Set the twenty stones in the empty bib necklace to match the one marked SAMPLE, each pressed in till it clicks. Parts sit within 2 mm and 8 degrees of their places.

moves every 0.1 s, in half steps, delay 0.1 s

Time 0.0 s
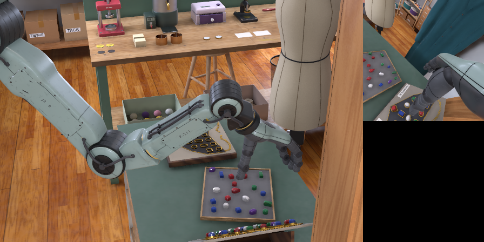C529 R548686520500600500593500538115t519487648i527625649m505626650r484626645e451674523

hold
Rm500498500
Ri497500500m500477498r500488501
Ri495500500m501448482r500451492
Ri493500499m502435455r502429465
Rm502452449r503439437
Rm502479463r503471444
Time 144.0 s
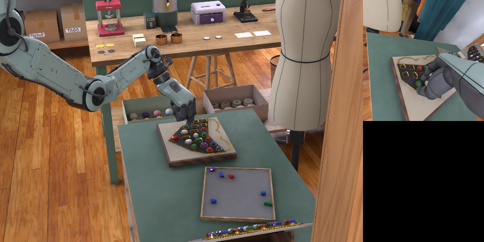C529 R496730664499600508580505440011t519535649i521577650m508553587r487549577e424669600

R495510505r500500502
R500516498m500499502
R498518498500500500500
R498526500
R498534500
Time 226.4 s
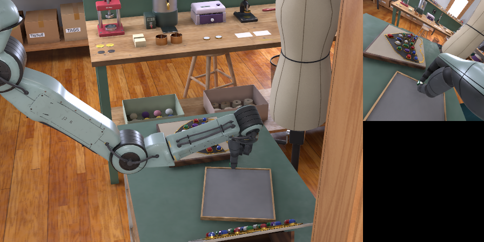C529 R535732599488599503519499598000t519542649i521570650m508553584r487549575e458691552

R447488607500482502500
R448494607500484502500
R448498607502484500500
R448500607502484500500
R448498605502484500500
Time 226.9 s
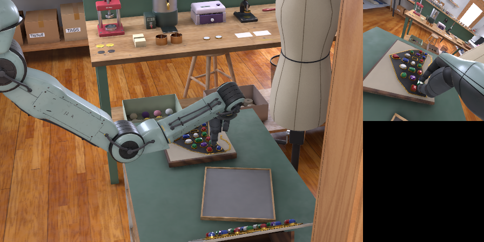C529 R520729629488599501502499600000t519542649i521570650m508553584r487549575e454691566

R453498598500484500500
R456502585500486502500
R468506562502492502500
R481510539502494500500t501502500i500497499r500500499
R491506518
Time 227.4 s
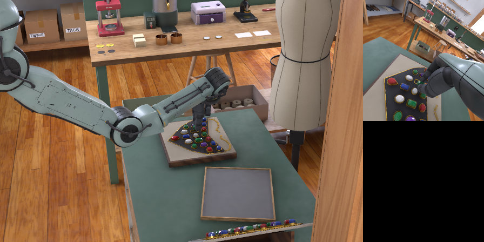C529 R508730653487599499489499599000t519542649i521570650m508553584r487549575e452687579

hold
hold
hold
R502508500502498500500
R502516498
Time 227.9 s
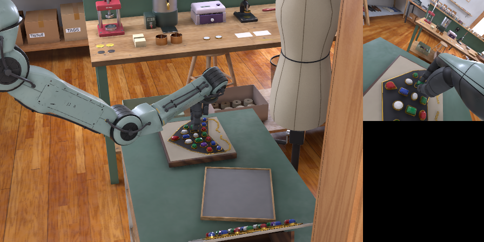C529 R507730656488599500488499599000t520542649i521569650m508553584r487549575e451686580

R502516498500498500500
R500512500
R500508500
R500504500
R500502500
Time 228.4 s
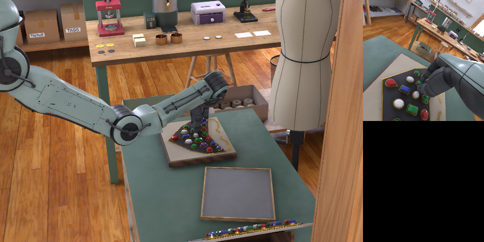C529 R507734656488599500486498599000t520542649i521569650m508553584r487549575e451686580

hold
hold
hold
Rt500501500i500499500
R500502500t500501500i500500501
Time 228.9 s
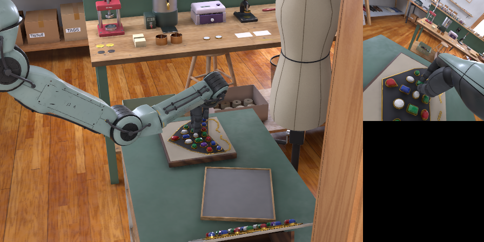C529 R507734656488599500486498599000t520542649i521569650m508553584r487549575e451686580

Rt500499500i500501500
R500498500
R500492500t500498500i500501499
R500488500t500498500i500502500
R500482500t500495500i499505500
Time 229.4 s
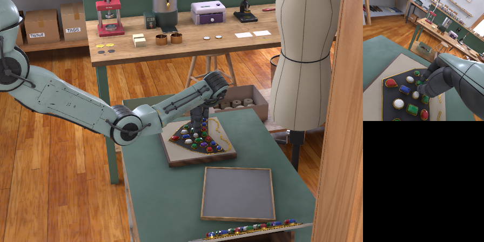C529 R507733656488599500486498599002t520540649i522570650m508553584r487549575e451686580

R501478496498500498500t500494500i499507500m500500502r500500503
R501480484489498484500m500500503r500500504
R500488471482498473500t500498499m500499504
R498500478486498480500m500500503r500500502
R498510492m500500502r500500501
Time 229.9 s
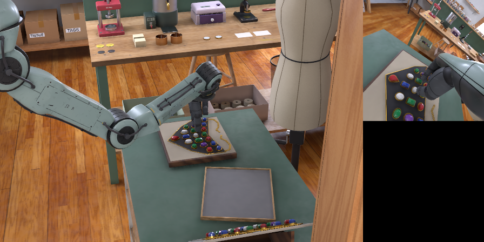C529 R508729651501600492486508599011t519534649i521577650m508552588r487549578e448689580

R500518500r500500501
R502522500
R500526498
R499532496
R501532496i499503501
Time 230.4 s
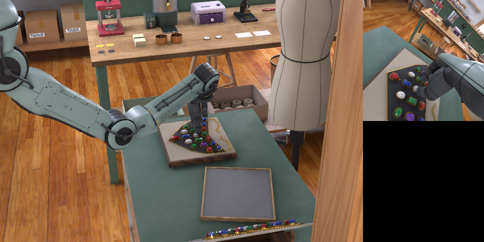C529 R508731651502600492485508599010t520534648i521575649m508552589r487549579e447690580

Ri499505502
hold
Ri499507502
R501528494
R501514494i498508502
R501498494i498509502
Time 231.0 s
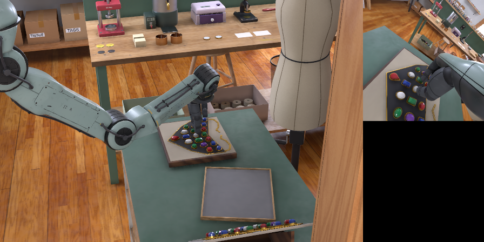C529 R508731651502600492485508599010t520534648i521575649m508552589r487549579e447690580

R500484498i498508502
R500470502498504498500
R498474511498518498500i500498500
R494488520500534500500i501495499
R494498530500550500500
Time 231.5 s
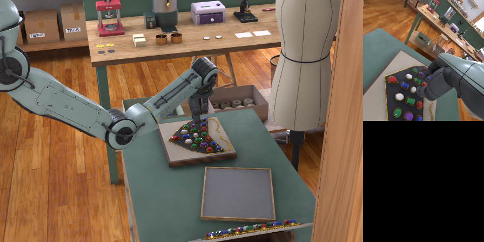C529 R508726652501599490495510599014t520534648i520582651m508552589r487549579e447690580

R495502536500560500500
R494506530500548500500
R496508519500532498500
R500510508500516498500
R500514500
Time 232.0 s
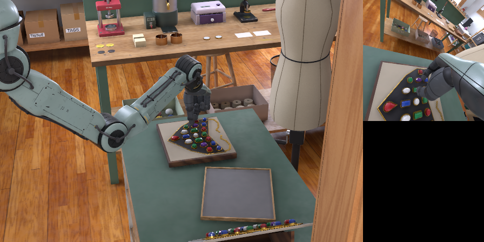C529 R506727659497599490535510593012t520534648i521579650m508552589r487549579e440694582

R500514500
R500514500
R500516500
R500520500
R500526498
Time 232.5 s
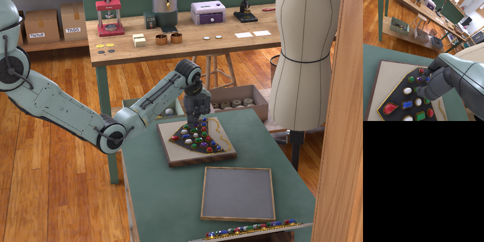C529 R506731660497600491536510593012t520534648i521577650m508552589r487549579e439695582

R499534496
R497536496
Ri499503501
Ri499504501
R496534493i499506502
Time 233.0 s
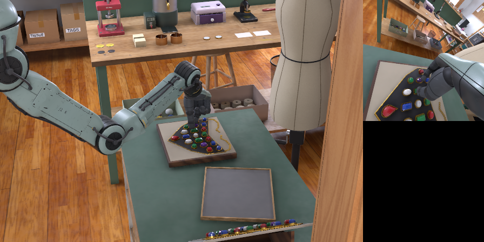C529 R507731660499600493536507593010t520534648i521574649m508552589r487549579e438695582

R496530493t500497501i498510502
R496518493t500494501i498515502
R497502495t500491500i497520501
R499486496t500492500i497521501
R500470498498502500500i498519501
R491462477502516502500i500499500
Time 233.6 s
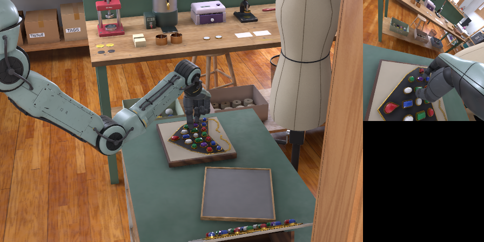C529 R506730659497600491536509593027t519526649i519592650m508552589r487549579e439695582

R480462453507534505500i501492500
R475464438511546504500
R476462432511550504500
R473462428511552504500
R471460428511552502500
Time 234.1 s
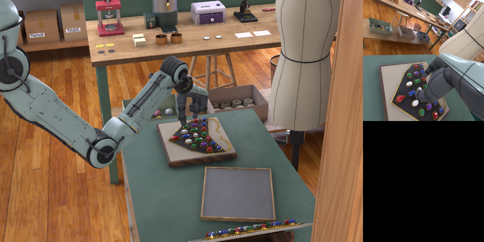C529 R501720647494600501563504577028t519524649i519590650m508552589r487549579e431703574

R472464434510546500500
R480472451506536501500
R488484470502522502500
R496494489500510502500
hold
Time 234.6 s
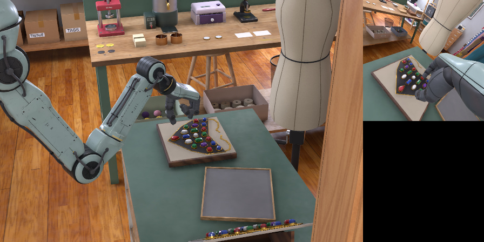C529 R495711633496599512587498549028t519524649i519589650m508552589r487549579e422710566

hold
R500500498
hold
hold
hold
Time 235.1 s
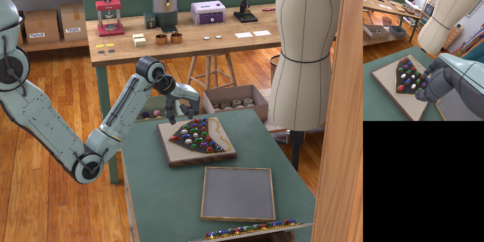C529 R495711633495599512588499548028t519524649i519589650m508552589r487549579e422710566

hold
hold
hold
hold
hold
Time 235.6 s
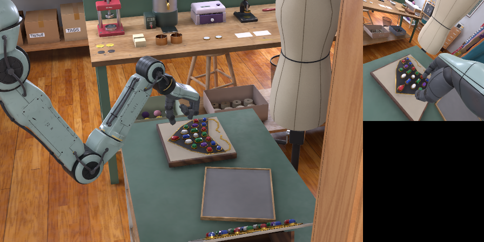C529 R495711633495599512588499548028t519524649i519589650m508552589r487549579e422710566

hold
hold
hold
hold
hold
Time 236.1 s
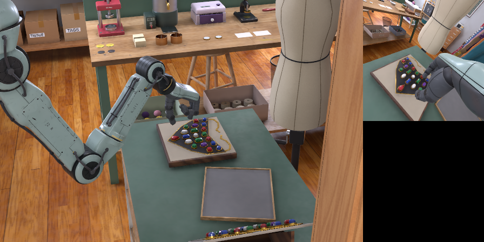C529 R495711633495599512588499548028t519524649i519589650m508552589r487549579e422710566

done
